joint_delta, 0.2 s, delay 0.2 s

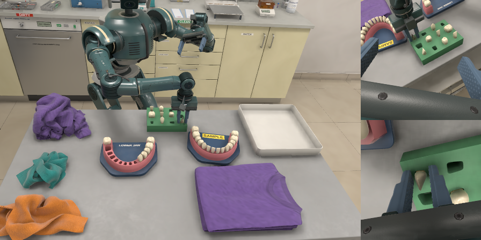R joints 83 31 -82 84 -96 94 98, 522 -145 52, -1 0 -100, -71 -70 0, 23. L joints 52 45 -21 136 -92 73 -17, 372 73 275, 36 -82 -44, -90 -18 -39, 110. Torso joints 319. Base. Camera 1112 -986 870, -45 64 -62, 77 63 8

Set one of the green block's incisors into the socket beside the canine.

R500500500500500500500477 B500500500
